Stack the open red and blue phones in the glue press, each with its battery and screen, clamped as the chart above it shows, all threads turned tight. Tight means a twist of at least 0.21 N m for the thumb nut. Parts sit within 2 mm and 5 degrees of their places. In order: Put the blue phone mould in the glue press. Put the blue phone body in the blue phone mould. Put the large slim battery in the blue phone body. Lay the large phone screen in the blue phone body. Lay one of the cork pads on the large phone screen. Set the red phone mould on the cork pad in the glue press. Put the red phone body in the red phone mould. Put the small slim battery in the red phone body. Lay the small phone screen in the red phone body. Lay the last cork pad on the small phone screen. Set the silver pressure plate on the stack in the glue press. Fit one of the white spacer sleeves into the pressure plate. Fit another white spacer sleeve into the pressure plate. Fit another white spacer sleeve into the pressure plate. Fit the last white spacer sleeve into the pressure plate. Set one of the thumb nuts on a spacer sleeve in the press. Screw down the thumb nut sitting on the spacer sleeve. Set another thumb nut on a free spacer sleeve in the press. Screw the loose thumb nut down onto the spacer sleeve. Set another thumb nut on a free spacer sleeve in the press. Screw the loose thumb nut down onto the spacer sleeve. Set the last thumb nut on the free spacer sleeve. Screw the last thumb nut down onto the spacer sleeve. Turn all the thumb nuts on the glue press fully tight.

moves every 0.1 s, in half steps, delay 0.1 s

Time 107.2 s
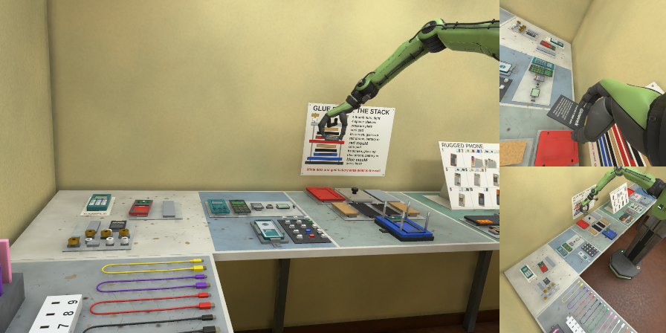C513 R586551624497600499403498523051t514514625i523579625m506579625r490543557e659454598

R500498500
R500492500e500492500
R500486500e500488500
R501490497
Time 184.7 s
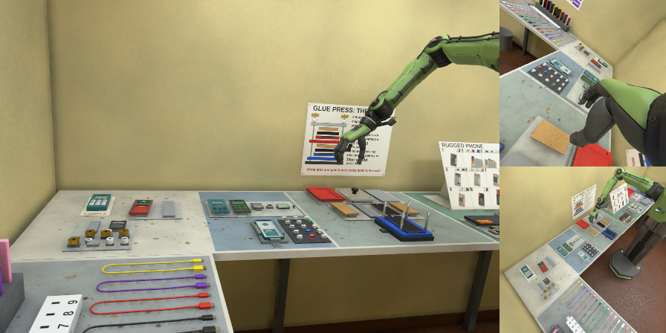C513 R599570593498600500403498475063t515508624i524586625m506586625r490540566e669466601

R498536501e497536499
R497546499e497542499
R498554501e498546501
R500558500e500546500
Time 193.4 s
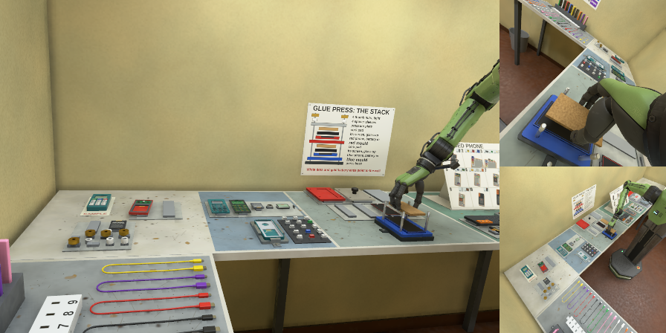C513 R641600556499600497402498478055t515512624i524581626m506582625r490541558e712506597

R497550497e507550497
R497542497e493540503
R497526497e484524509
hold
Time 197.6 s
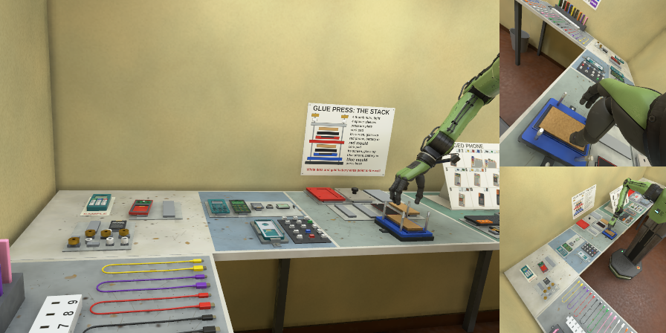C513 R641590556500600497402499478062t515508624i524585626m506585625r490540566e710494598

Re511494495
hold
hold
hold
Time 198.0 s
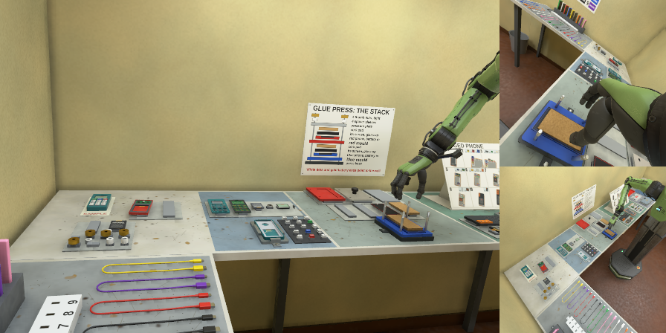C513 R641588556499600497402498478062t515508624i524585626m506585625r490540566e711494597

hold
Rt500499500i500502500
Rt500490500i500513497m500507499r500500505
Rt499474496i499527492m499521495r499507526
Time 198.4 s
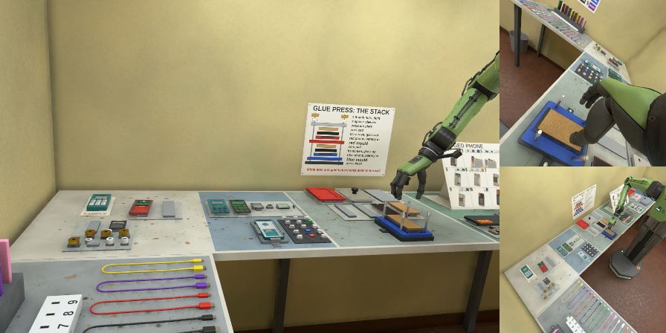C513 R641588556499600497402498478067t515506624i524589625m506587625r490540567e711493597

Rt499463488i498536486m498533490r497543547
Rt499467484i497531485m498532488r492576538
Rt499480486i498519488m498525487r497576515
Rt500492492m499514491r503547495
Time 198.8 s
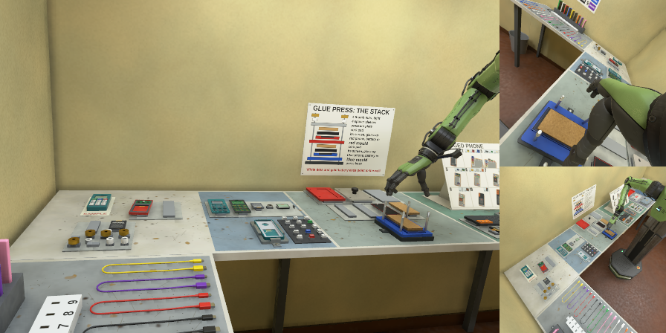C513 R641588556499600497402498478096t514467610i521627609m504624613r484607615e711493597

Rt501497496r504517493
Rr502511494
R494502511t501506505i500493506m500492507r501497505
R484510538t500511509i500488510m500488510r500492508
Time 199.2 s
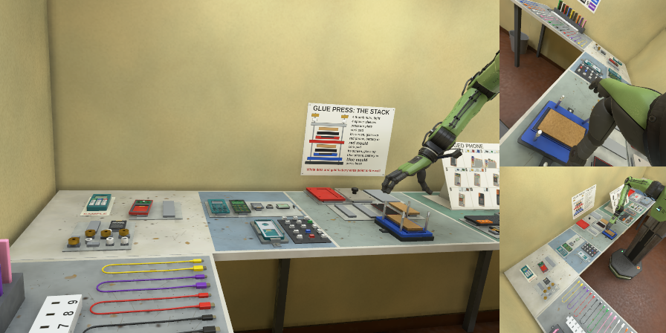C513 R641588557499600497402498478096t515465608i521628608m504629609r487627608e711493597

R474514564t500511509m500488509r500489509
R466512585t500509507i500493506m500495504r500494504
R459506595t500506503i500495503m500495503
R457498596t500499500i500499500m500499500
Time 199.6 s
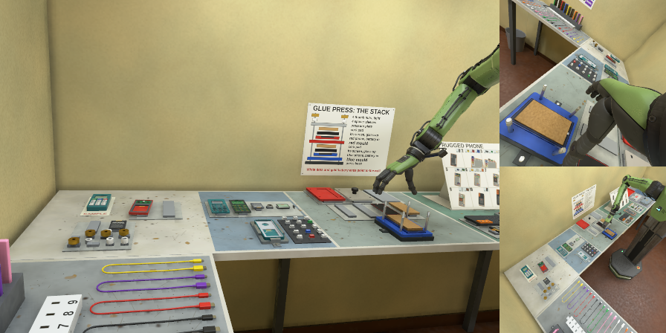C513 R634590574499600496403498478096t515478618i521617618m504618618r488616616e702487601

R456488594502498499500t500497497i500497501m500497501
R455480590t500498498i500499501m500499501
R452472589502500499500t500503501
R451464587t500503502i500501500m500501500
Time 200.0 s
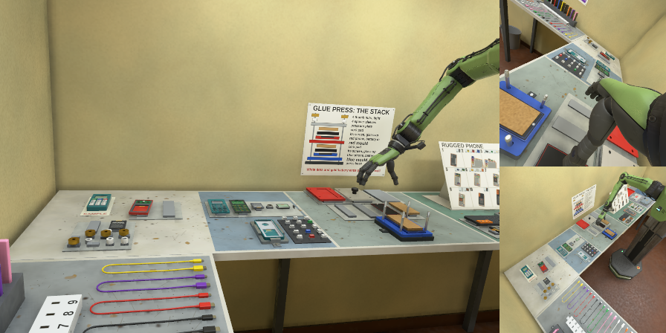C513 R625587593500600497403499477096t515477616i521615619m504616620r488616616e691480603

R452456583t500500501i500500501m500500501
R451450577502500499500t500501501i501500500m500501500
R451446572t500504502i500496502m500498501
R450440570t500501500i500499500m500499500
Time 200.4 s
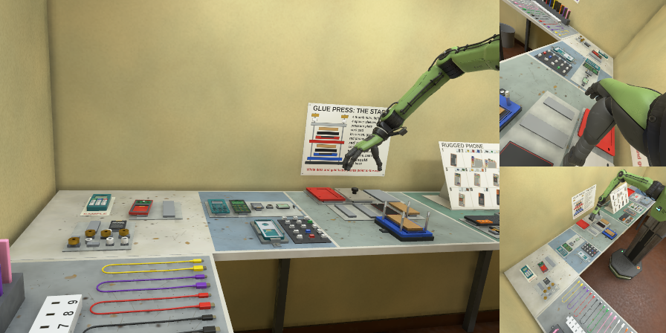C513 R614576610501600497403500477096t515479618i521614619m504616620r488616616e680473603

R451434566
R450430560502500499500
R449426553
R451420548503500501500
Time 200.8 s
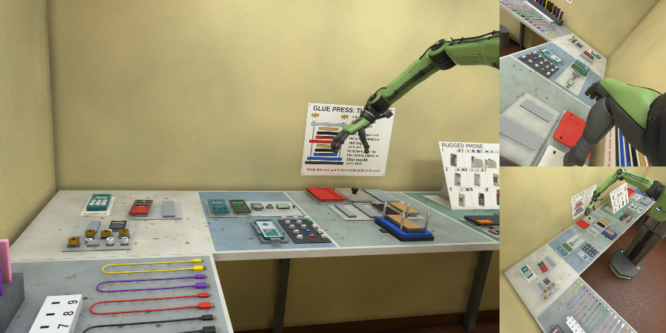C513 R604561623501600498403501477096t515479618i521614619m504615620r488616616e671466602

R452418544
R455418537
R461422531
R467430524502500499500
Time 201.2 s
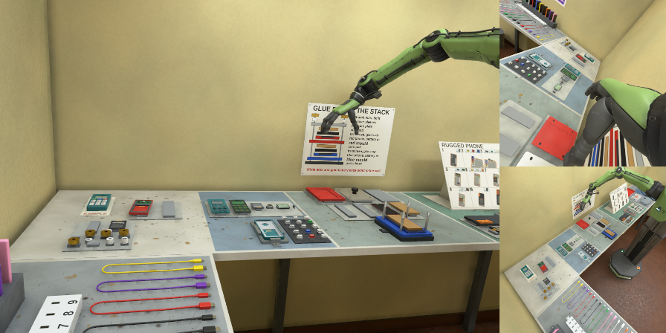C513 R594544632500600499403500477096t515479618i521614619m504615620r488616616e664460600

R472442517
R479454512
R485468507
hold
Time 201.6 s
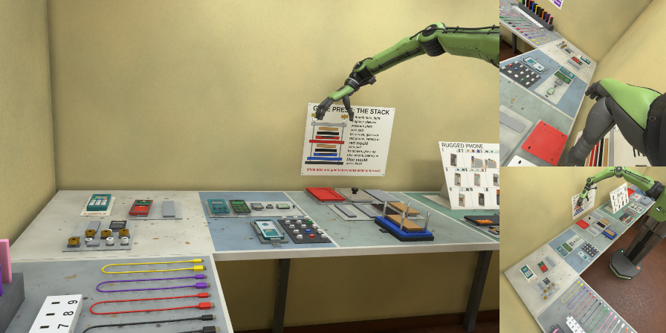C513 R590534635501600500403501477096t515479618i521614619m504615620r488616616e660456598

hold
hold
R500500500
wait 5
R500502500
R500506500
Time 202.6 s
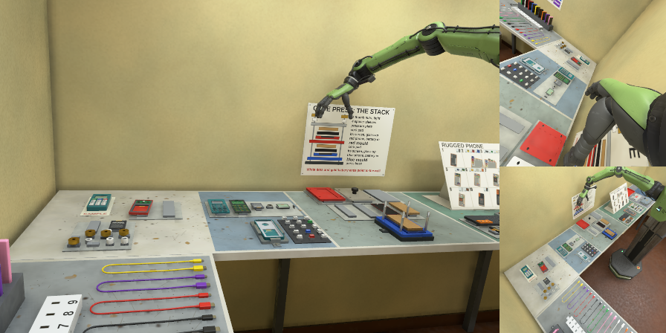C513 R589534635501600500403501477096t515479618i521614619m504615620r488616616e660456598

R500514500500500500500
R500522500e500522500
R500532500e500530500
R500540500e500542500
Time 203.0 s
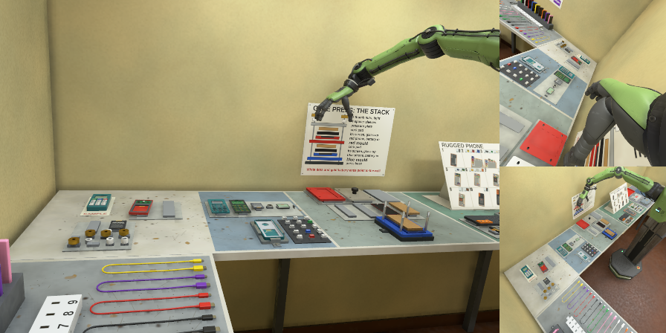C513 R590538635501600500403501477096t515479618i521614619m504615620r488616616e660461598

R498544501e500544500
R497552499e501546502
R499558498e503548501
R500556500e503548501
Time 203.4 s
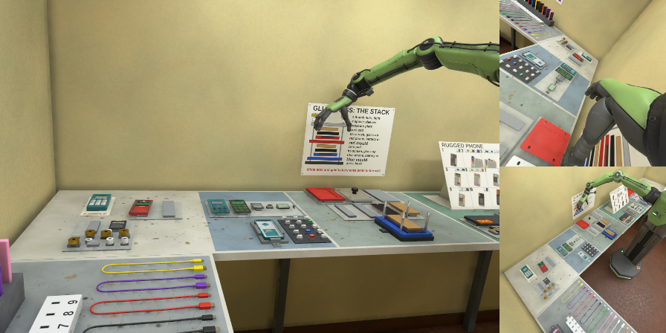C513 R590549634501600501403501478096t515479618i521614619m504615620r488616616e660471598

R498548501e500546500
R498546501e500544500
R498546501e500544500
R498546501e500546500
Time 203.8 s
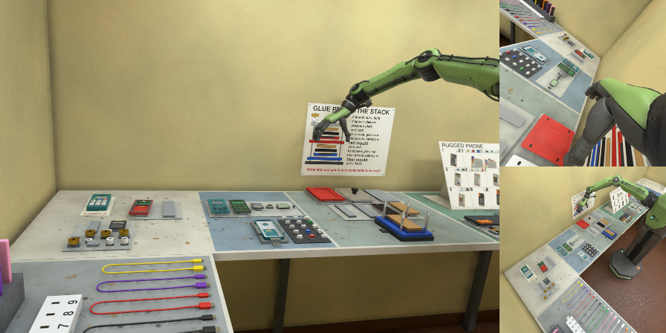C513 R590560634501600501403501478096t515479618i521614619m504615620r488616616e660481598

R498546501498500501500e500546500
R498546501e500544500
R498546501e500546500
R498546501e500546500
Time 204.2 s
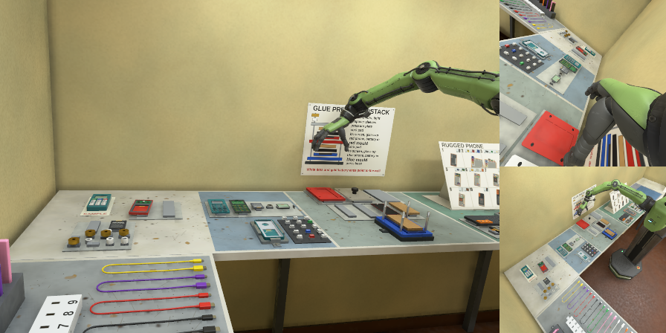C513 R590570634500600501402501478096t515479618i521614619m504615620r488616616e660491598

R498546501e500546500
R498546501e500546500
R498546501e500546500
R500546500e500546500
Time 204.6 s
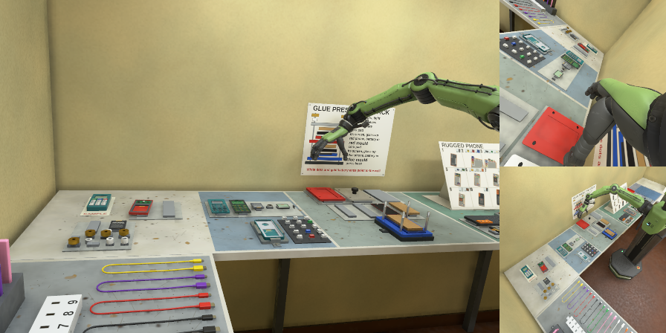C513 R590580635500600501402500478096t515479618i521614619m504615620r488616616e660501598

R500546500e500546500
R499548503e500546500
R498548501e500546500
R498548501e500546500
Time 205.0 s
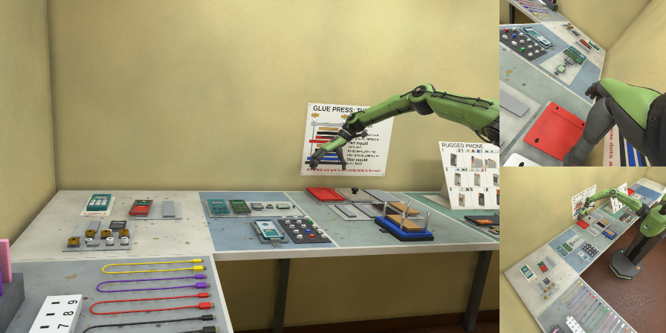C513 R590590635500600501402500478096t515479618i521614619m504615620r488616616e660511598

R498546501e500544500
R498546501e500544500
R498546501e500544500
R498546501e500546500
